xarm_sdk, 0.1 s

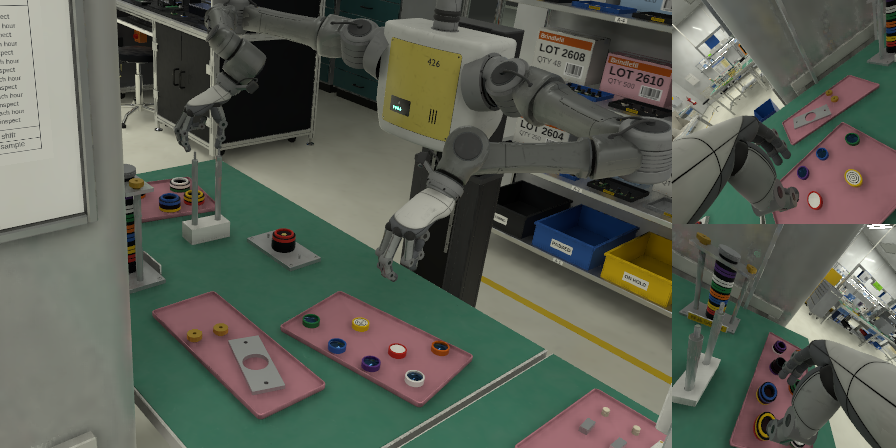R 536 -325 181, -1 0 -100, 90 -43 -1, 59, tips 12 13 134, 25 89 136, 6 89 135, -11 44 71. L 609 374 178, -1 0 -100, -100 5 1, 41, tips 14 -23 134, 25 -80 135, 7 -79 135, -11 -43 71. Base. Camera 1483 1000 755, -67 -61 -43, -70 71 9
right.set_servo_cartesian([535.8, -325.0, 180.7, -179.6, -0.1, 64.7])
right.set_gripper_position(484)
right.move_thumb(12.5, 13.3, 133.9)
right.move_index(25.4, 88.6, 135.5)
right.move_middle(6.4, 88.6, 135.4)
right.move_ring(-10.6, 43.8, 71.0)
left.set_servo_cartesian([608.9, 374.1, 178.2, 179.7, -0.2, -92.9])
left.set_gripper_position(332)
left.move_thumb(14.1, -23.2, 133.8)
left.move_index(25.4, -80.3, 135.3)
left.move_middle(7.1, -79.5, 135.0)
left.move_ring(-11.1, -43.5, 71.1)
base.move(0.0, 0.0, 0.0)

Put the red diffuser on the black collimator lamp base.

right.set_servo_cartesian([531.5, -349.4, 129.9, -180.0, 0.3, 60.7])
right.set_gripper_position(488)
right.move_thumb(12.7, 12.8, 133.9)
right.move_index(25.4, 87.8, 135.5)
right.move_middle(6.4, 88.8, 135.4)
left.set_servo_cartesian([609.2, 386.0, 122.2, 180.1, 0.0, -93.4])
left.set_gripper_position(354)
left.move_thumb(13.6, -21.1, 134.0)
left.move_index(25.4, -80.9, 135.5)
left.move_middle(7.3, -80.6, 135.3)
left.move_ring(-10.5, -43.5, 71.9)
base.move(0.0, 0.1, 0.0)
